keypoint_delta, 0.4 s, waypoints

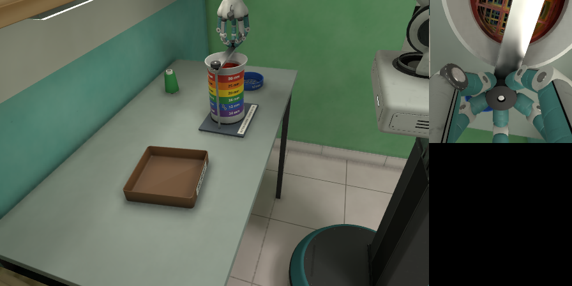R 45 398 1110, 0 100 0, -49 0 87, 26, tips 0 -21 146, 21 -6 146, 12 18 145, -12 16 146, -19 -6 146. Camera 671, -4 61 79, 100 6 0

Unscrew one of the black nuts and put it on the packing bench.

R499499499508500534493500466t500509496i487502493m494488493r508489492l512505493
